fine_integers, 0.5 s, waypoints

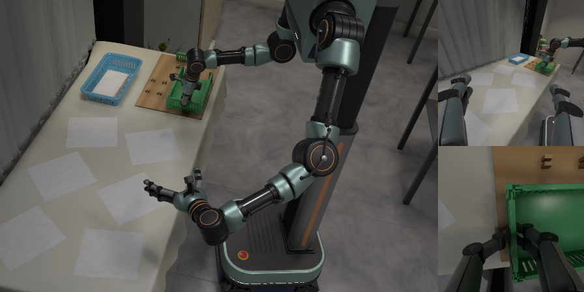R 419 -237 799, 12 -14 -98, -28 -95 11, 0, tips 0 -5 143, 12 8 146, -12 8 147. L 490 382 1027, 38 -89 -23, -92 -40 1, 126, tips 0 75 145, 12 -74 147, -12 -74 147. Base. Camera 559 1332 2064, -14 -72 -68, -99 9 11
41864,-23675,79858,29789,-4129,2047,0,0,-496,14283,1151,825,14607,-1152,776,14676,49032,38156,102676,17098,-11162,13411,12610,0,7516,14543,1151,-7409,14653,-1151,-7409,14653,0,0,0

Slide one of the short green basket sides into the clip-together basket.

41841,-23653,79296,29798,-4134,2046,41,0,-160,14088,1152,468,14456,-1152,429,14530,49014,38158,102682,17099,-11177,13421,12610,0,7515,14544,1151,-7411,14652,-1151,-7411,14652,-2,-8,1
